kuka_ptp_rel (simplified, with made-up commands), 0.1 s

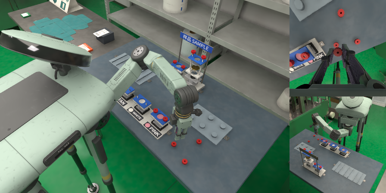R joints 2 113 70 114 61 97 -84, 388 -362 115, 0 -1 -100, -63 -78 0, 24. Torso joints 577. Base. Camera -110 -538 899, 55 40 -73, 59 -81 0

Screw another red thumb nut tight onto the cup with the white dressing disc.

PTP_REL {A1 -3.93, A2 -0.05, A3 -1.94, A4 1.96, A5 -1.26, A6 0.49, A7 -8.24}
GRIP(15.6)
SET_torso({t1 -1.0})
